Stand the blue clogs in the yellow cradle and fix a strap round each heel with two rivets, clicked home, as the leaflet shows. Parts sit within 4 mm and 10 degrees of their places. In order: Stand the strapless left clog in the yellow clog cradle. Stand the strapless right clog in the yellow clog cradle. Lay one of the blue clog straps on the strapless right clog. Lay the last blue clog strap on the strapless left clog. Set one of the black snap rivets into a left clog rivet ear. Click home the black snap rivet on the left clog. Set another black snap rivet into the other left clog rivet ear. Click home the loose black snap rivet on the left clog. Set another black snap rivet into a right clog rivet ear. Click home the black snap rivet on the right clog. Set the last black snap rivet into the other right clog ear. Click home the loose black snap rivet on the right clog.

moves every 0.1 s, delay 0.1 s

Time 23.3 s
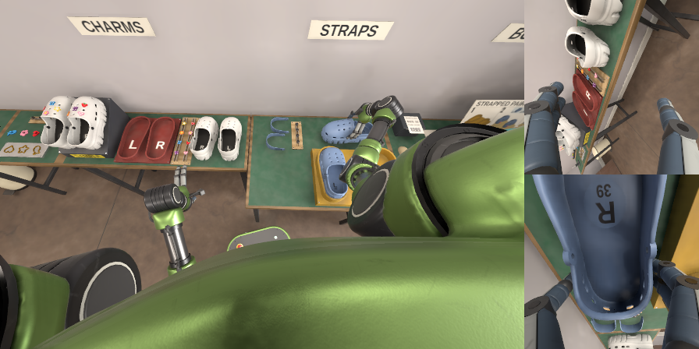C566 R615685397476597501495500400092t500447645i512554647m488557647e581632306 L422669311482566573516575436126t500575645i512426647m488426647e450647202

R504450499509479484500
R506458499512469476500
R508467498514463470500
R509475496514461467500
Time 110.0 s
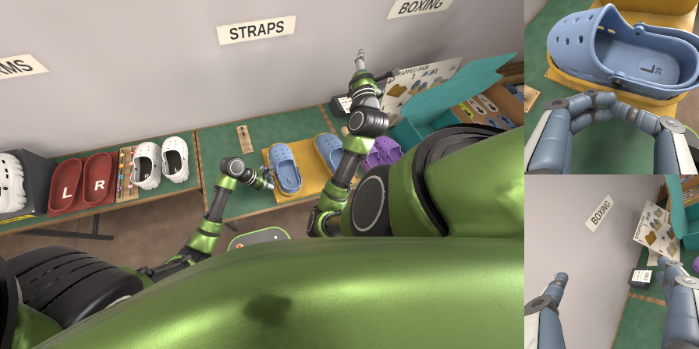C566 R589598383552526581561556443121t500430646i512568647m488569647e552651266 L509681325548576544554515417000t500505627i512498629m488498629e444651235

R469520507486494476500t500511500i500490500m500490500 L470459491500495499500t500498499i500502499m500502499
R463523508484493471500t500512500i500489500m500489500 L453467487500490498500t500503502i500499501m500499501
R460525509483491468500t500513500i500488500m500488500 L438479482501485498500t500503502i500498501m500498501
R458527509483489466500t500512497i500489499m500489499 L429489479501480498500m500499501
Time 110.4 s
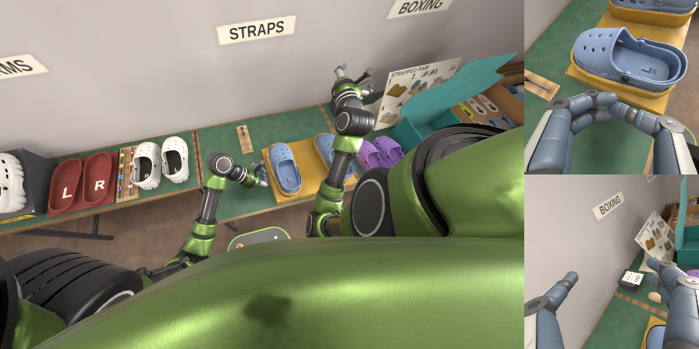C566 R579605385554524581576527441093t500445646i512555647m488555647e551651264 L499667323546575547558514420000t500505627i512498629m488498629e443652231

R458527508483488466500t500512492i500489495m500489495 L426493478502477499500
R459528508484487466500t500514485i500488489m500488489 L428495479502476501500
R460528508484487466500t500512487i500487485m500487485 L432496480501476502500
R461528509485486466500t500511492i500489489m500489489 L443496483501478503500t500500501i500501500m500501500
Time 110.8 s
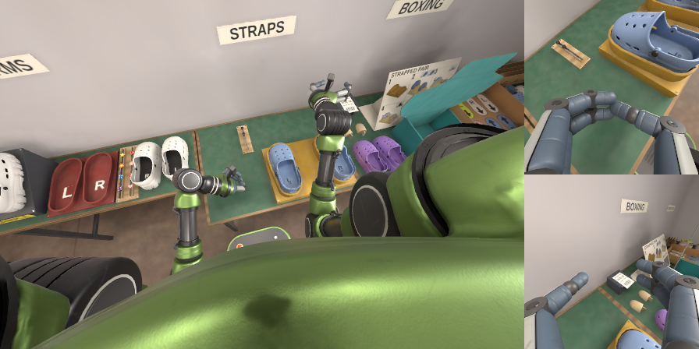C566 R564615389552518583585480451061t500462638i512539642m488540642e550651264 L473664316534574559577514438000t500506628i512497630m488497630e444650213

R460527508486485466500t500510497i500490494m500490494 L456497486501481503500
R460527508486484466500t500507499i500490498m500490498 L473499491501488502500
R460526507486483466500t500506499i500494499m500494499
R461526507487483466500t500505500i500495500m500495500
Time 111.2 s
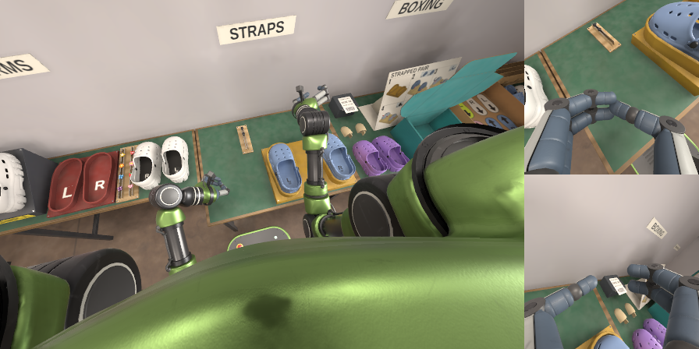C566 R550625393543513589574438474034t500474630i512526631m488526631e549651265 L455663311518574565589517457000t500506628i512497630m488497630e450647203

R461526507487482467500t500501500i500499500m500499500
R461526506487482467500t500504498i500496499m500496499
R460526506487481467500t500502499i500499499m500499499
R460526505488480468500t500506497i500496498m500496498
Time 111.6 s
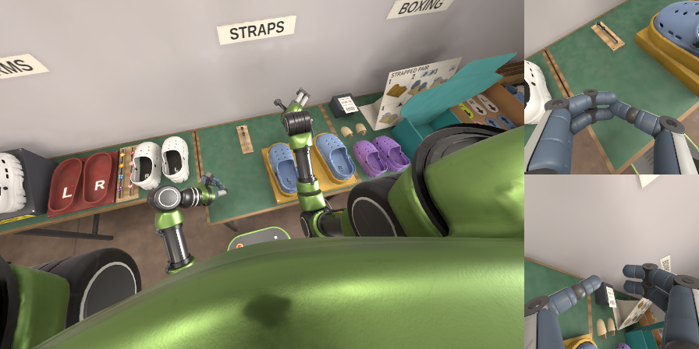C566 R535635396528513595543410500026t500478629i512522631m488522631e547651268 L454663311516573566589517459000t500506628i512497630m488497630e450647203

R460526505488480468500t500501500i500499500m500499500
R460526505487479468500t500504498i500496499m500496499 L500499499
R459527506487479468500t500499501i500500501m500500501
R459527505486478469500t500498502
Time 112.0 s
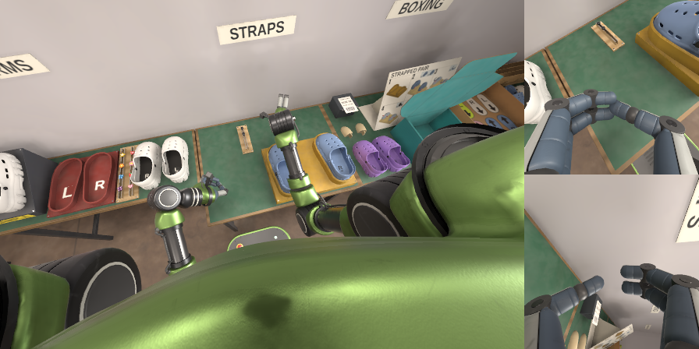C566 R520645398511520597501402520020t500482628i512519629m488519629e544650273 L454663311516573566589517459000t500506628i512497630m488497630e450647203

R459527505486478470500
R459527504486477470500
R458528504486477471500
R458529504485477471500
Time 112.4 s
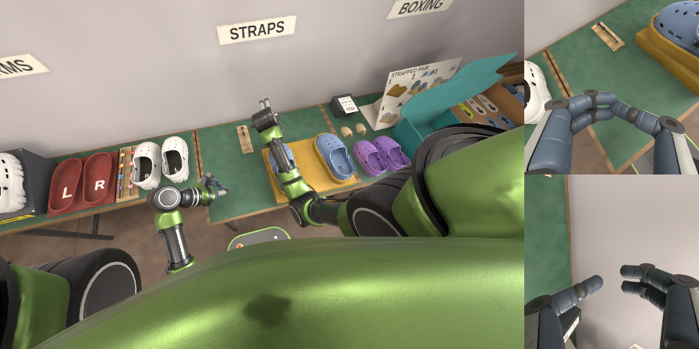C566 R505655400495536593457415530021t500480629i512519630m488519630e538648281 L454663311516573566589517459000t500506628i512497630m488497630e450647203

R458529503484476472500
R458531503483475473500
R459532502483475474500
R462534501485476476500
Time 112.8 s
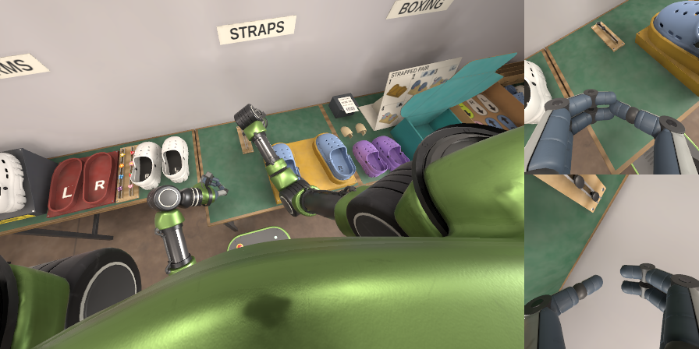C566 R489667402485557581423442526022t500480629i512519630m488519630e529643290 L454663311516573566589517459000t500506628i512497630m488497630e450647202

R467535500486478479500
R475535499489483485500
R482532499492488489500
R489528499495492494500
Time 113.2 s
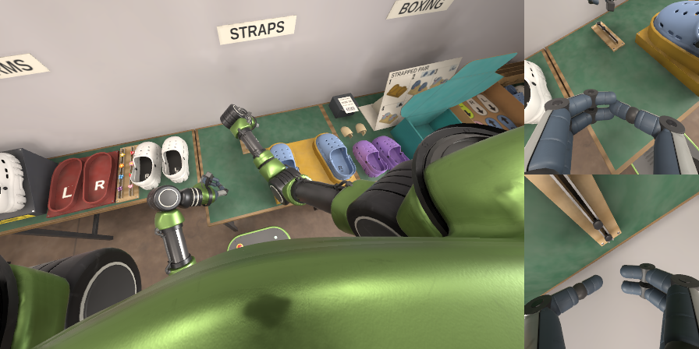C566 R476680402482574565405469510022t500480629i512519630m488519630e521637298 L455663311516573566589517459000t500506628i512497630m488497630e451647202

R495524499497495497500
R498521499
R500519499
R500512499
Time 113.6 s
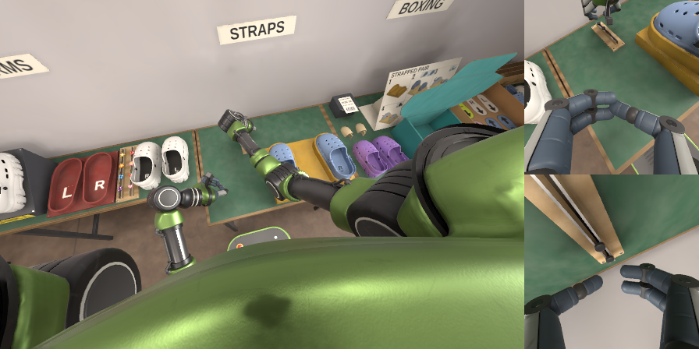C566 R473690402482579559403475504022t500480629i512519630m488519630e518635300 L455663311516573566589517459000t500506628i512497630m488497630e451647202

R501505499
hold
hold
hold
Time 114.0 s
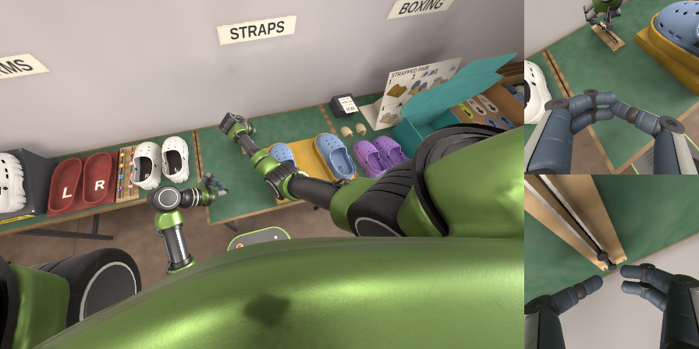C566 R473694402482579559403475504022t500480629i512519630m488519630e518635301 L455663311516573566589517459000t500506628i512497630m488497630e450647202

hold
hold
R502499500 L502500500
hold
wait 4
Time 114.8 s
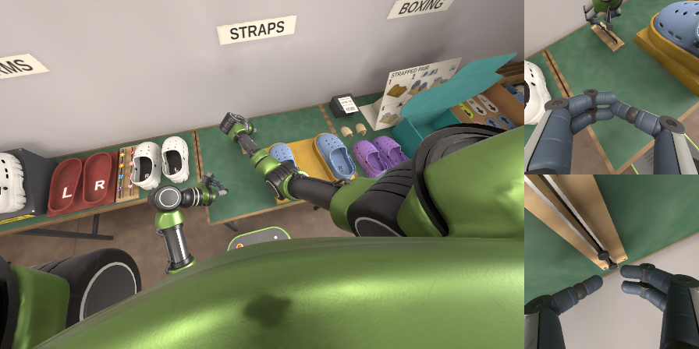C566 R474694402482579559403475504022t500480629i512519630m488519630e518635301 L455663311516573566589517459000t500506628i512497630m488497630e450647202

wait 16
R501503498
R501508497
R501511496
R501510497
R501509498
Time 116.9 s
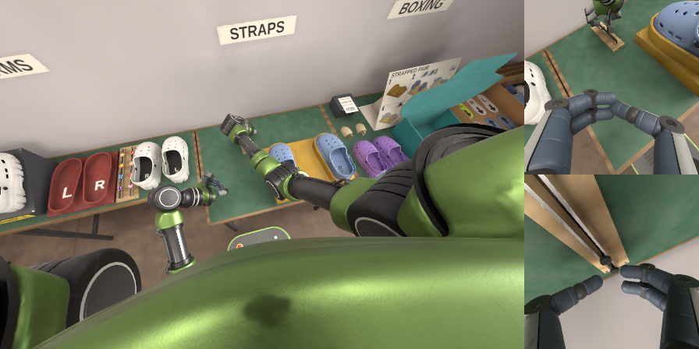C566 R474696401482579559403475504022t500480629i512519630m488519630e518635300 L455663311516573566589517459000t500506628i512497630m488497630e450647202

R500508499
R500506499
R501505499
hold
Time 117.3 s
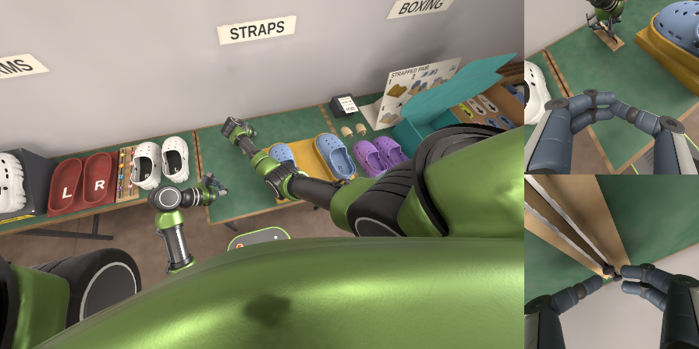C566 R474699401482579559403475504022t500480629i512519630m488519630e518635301 L455663311516573566589517459000t500506628i512497630m488497630e450647202

hold
hold
Rt500505500i500496500m500496500
hold
Rt500505500i500495500m500495500
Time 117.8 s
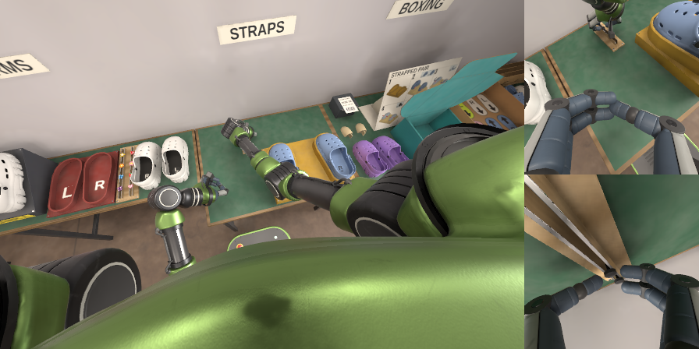C566 R474700401482579559403475504020t500481629i512518630m488519630e518635301 L455663311516573566589517459000t500506628i512497630m488497630e450647202

Rt500505500i500495500m500495500
Rt500505500i500496500m500495500
Rt500501500i500500501m500495500
Rt500499500i500501500m500495500
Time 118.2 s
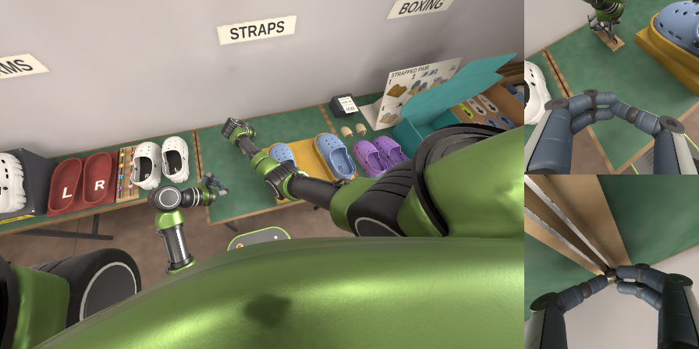C566 R474700401482579559403475504009t500487630i512514631m488513630e518635301 L455663311516573566589517459000t500506628i512497630m488497630e450647202

Rm500495500
Rm500495500
Rt500501499m500501500
Rt500502499i500499500m500501500
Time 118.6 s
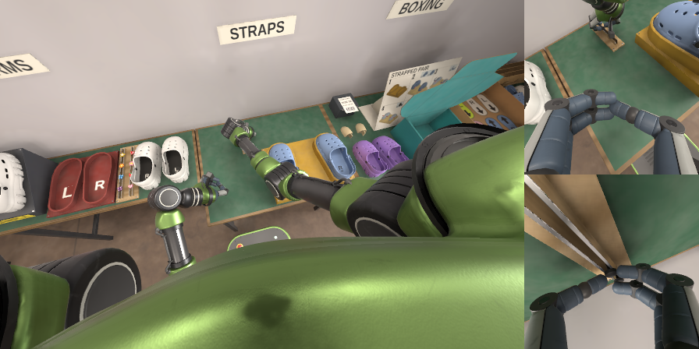C566 R474700401482579559403475504008t500486630i512515631m488507630e518635301 L455663311516573566589517459000t500506628i512497630m488497630e450647202

hold
R500498499i500498500
R500497499i500498499
R500494499
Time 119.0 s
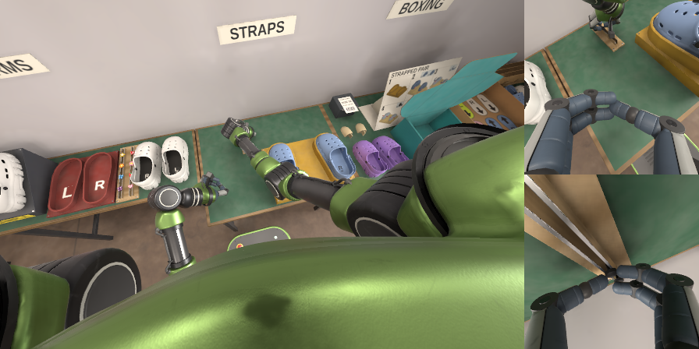C566 R474700401482579559403475504007t500487629i512515631m488508630e518635301 L455663311516573566589517459000t500506628i512497630m488497630e450647202

R501492499
R501490500
R501489499500500499500
R501489499t500503500i500497500m500497500
